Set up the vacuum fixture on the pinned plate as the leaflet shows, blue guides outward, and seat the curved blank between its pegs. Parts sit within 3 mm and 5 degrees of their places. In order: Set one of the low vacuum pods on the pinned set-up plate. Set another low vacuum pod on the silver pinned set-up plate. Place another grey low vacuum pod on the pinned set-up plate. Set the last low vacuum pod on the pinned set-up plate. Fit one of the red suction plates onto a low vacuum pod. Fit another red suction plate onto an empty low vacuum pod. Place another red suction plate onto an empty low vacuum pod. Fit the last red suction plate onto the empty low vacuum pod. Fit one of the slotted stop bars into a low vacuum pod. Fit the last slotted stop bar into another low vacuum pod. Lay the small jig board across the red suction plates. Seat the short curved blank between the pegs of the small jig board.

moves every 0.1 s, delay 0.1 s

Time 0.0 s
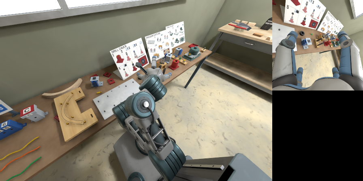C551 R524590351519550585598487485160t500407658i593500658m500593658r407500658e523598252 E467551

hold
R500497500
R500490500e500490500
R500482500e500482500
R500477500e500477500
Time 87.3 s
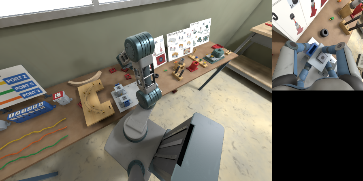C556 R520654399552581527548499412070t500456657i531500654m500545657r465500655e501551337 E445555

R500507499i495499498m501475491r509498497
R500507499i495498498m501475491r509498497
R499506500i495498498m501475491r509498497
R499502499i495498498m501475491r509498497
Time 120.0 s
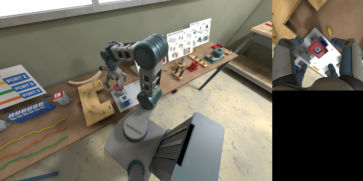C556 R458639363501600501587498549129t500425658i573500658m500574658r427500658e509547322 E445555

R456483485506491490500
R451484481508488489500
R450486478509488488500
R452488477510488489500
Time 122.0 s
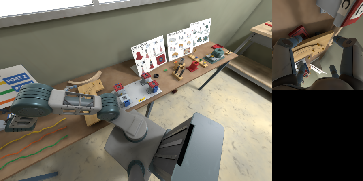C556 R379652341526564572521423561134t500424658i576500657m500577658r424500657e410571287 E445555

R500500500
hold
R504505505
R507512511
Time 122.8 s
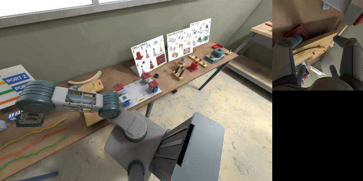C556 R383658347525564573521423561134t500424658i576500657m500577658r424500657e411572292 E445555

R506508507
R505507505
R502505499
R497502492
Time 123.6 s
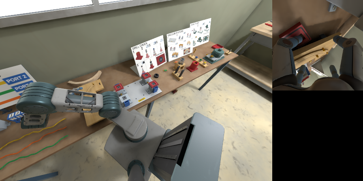C556 R382662341525564572521423561134t500424658i576500657m500577658r424500657e409574287 E445555

R490500474
R490500474t500499500
R490500475
R492500479
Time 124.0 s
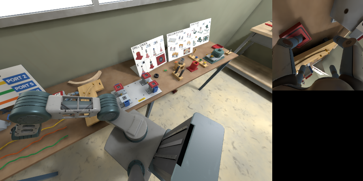C556 R377662330525564572521423561134t500424658i576500657m500577658r424500657e406577279 E445555

R495500487
hold
hold
hold
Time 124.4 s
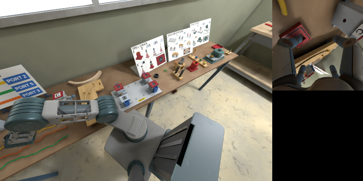C556 R375662326525564572521423561134t500424658i576500657m500577658r424500657e405578277 E445555

R500491501
R501482501t500505500i494500500m500495500r506500500
R501481501497500501500t500511500i488500500m500489500r512500500
R500486500494501502500t500511500i488500500m500489500r512500500
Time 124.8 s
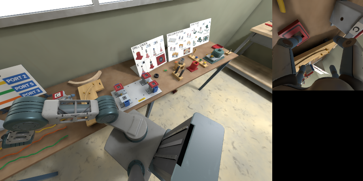C556 R376657326525565572521424561130t500426658i574500657m500575658r426500657e408574278 E445555

R499491498490502504500t500511500i488500500m500489500r512500500
R498494494486501505500t500511500i488500500m500489500r512500500
R498496492484501505500t500512500i488500500m500489500r512500500
R497499492484502506500t500510500i495500500m500489500r505500500
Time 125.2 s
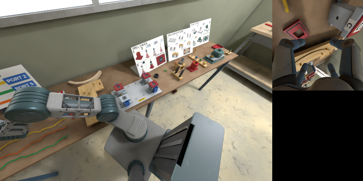C556 R375654324521577560526436573103t500440658i560500658m500562658r441500658e415566285 E445555

R496502491483502506500t500505500i495500500m500495500r505500500
R497504492483502506500t500503500i496500500m500495500r503500500
R498505493483501506500t500504499i493500499m500495499r507500499
R497507494483501507500t500501500i498500500m500498500r502500500
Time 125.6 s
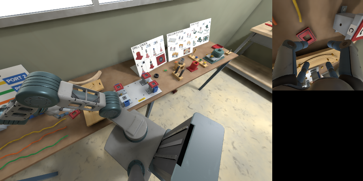C556 R373655319515590540533457584087t500448658i553500658m500554658r447500658e423560296 E445555

R497508495482502507500m500499500e520494532
R498509496482502507500e518497532
R499509498483502507500
R500509498484501506500
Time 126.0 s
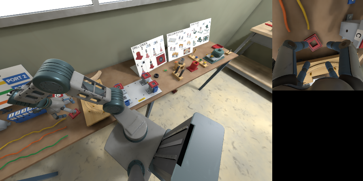C556 R372659317506598517538482591085t500448658i552500657m500552658r449500658e430558307 E445555

R500509499487501505500
R500509501491501504500
R500506500495501502500
hold
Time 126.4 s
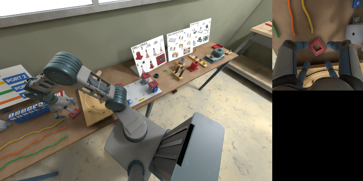C556 R372663316500600501539499592085t500448658i552500658m500552658r448500658e432558313 E445555

hold
R500500501
R500502501
R500509500
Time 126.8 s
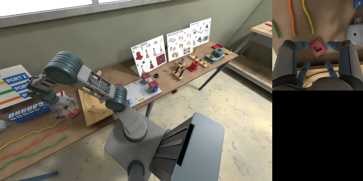C556 R372663316500600500540500592085t500448658i552500658m500552658r448500658e432558314 E445555

R500518500
R500524500
R500527500
R500522500
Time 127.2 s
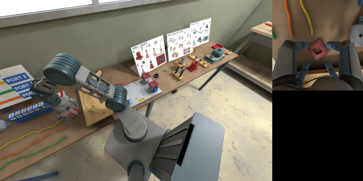C556 R372671316500600500540500592085t500448658i552500658m500552658r448500658e428562314 E445555

R500515500
R500507500
R500502500
hold
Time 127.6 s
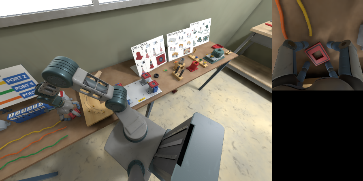C556 R372677316500600500540500592085t500448658i552500658m500552658r448500658e426564314 E445555

Rt500506500i494500500m500494500r506500500
Rt500512500i488500500m500488500r512500500
Rt500505500i496500500m500496500r504500500
Rt500509498i486500497m500486497r514500497
Rt500516495i477500492m500474492r524500492
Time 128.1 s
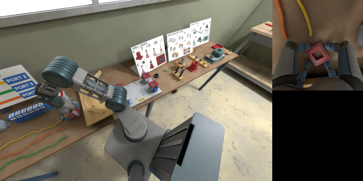C556 R372677316500600500540500592073t500455658i545500658m500546658r456500658e426563314 E445555

Rt500522492i468500488m500466487r532500488
Ri476500491r524500491
Rr522500491
Rt500519494i478500492m500468488
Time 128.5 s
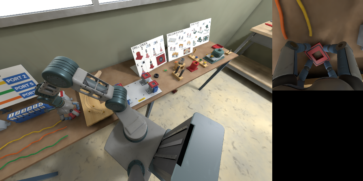C556 R372677316500600500540500592068t500457657i537500655m500544657r464500656e426564314 E445555

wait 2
R500492500
R500484500
R500481500
R500484500
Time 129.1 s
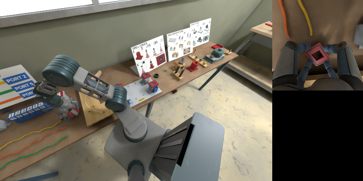C556 R372672316500600500540500592068t500457657i537500656m500544657r464500656e428561314 E445555

R500490500
hold
hold
hold
R499488500
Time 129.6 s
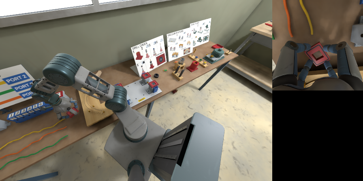C556 R372669316500600500540500592068t500457657i537500656m500544657r464500656e429560314 E445555

R500474500
R500461500
R500455500
R500460500
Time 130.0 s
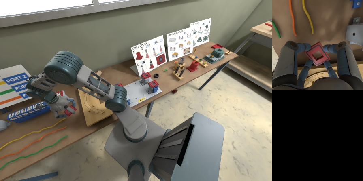C556 R372657316500600500540500592068t500457657i537500656m500544657r464500656e436556313 E445555

R500471500
R500485500
hold
hold
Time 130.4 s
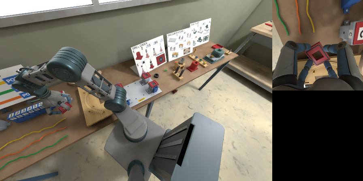C556 R372646316500600500540500592068t500457657i537500656m500544657r464500656e438554313 E445555

hold
hold
B499500499
B493500492
B481500479
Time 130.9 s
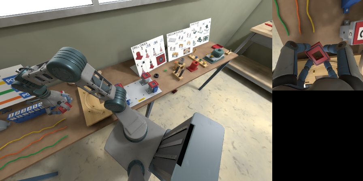C556 R372647316500600500540500592068t500457657i537500656m500544657r464500656e439554312 E445555

R502499501 B467501463
B456502449
R502499501 B447503440
B442503436
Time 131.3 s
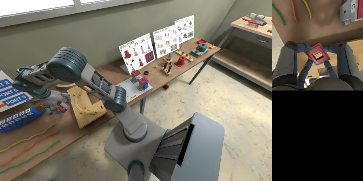C556 R372647316500600500540500592068t500457657i537500656m500544657r464500656e439554313 E445555

B439504434
R500499500 B441504435
B445503441
B453502451
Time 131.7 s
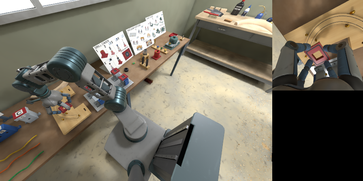C556 R372647316500600500540500592068t500457657i537500656m500544657r464500656e438554313 E445555

B463502460
B475501472
R499501500 B488501489
hold
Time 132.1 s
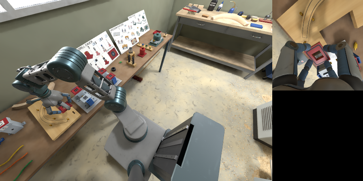C556 R372646316500600500540500592068t500457657i537500656m500544657r464500656e438554313 E445555

R498500499
hold
R501499500
hold
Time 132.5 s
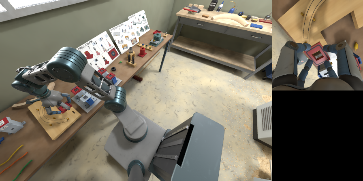C556 R372647316500600500540500592068t500457657i537500656m500544657r464500656e438554313 E445555

hold
hold
hold
hold
R507494507 B500500500
